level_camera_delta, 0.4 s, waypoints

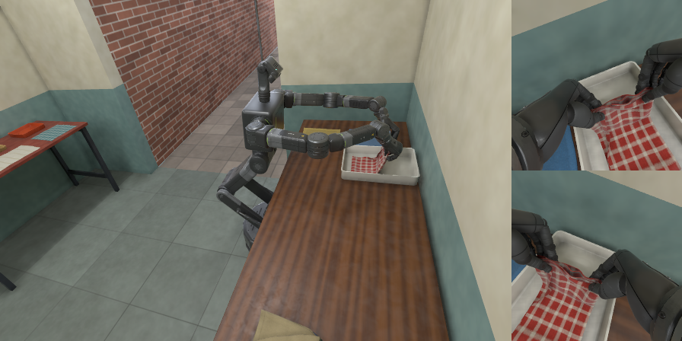R 577 851 1204, -4 91 41, 94 18 -30, 1, tips 15 35 126, 22 50 126, 1 51 127, -12 44 120, -27 49 110. L 610 851 1307, -27 91 -31, -93 -18 31, 1, tips 15 -36 126, 21 -53 126, 1 -50 126, -12 -47 121, -28 -49 109. Base. Camera 986, -8 58 81, 99 13 0

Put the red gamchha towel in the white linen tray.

R544557485497501492499t505541480i496478489m504487493r500500500l500501500 L544558485498500493499t505460480i497524489m503511494r501504499l500500500 B500500500
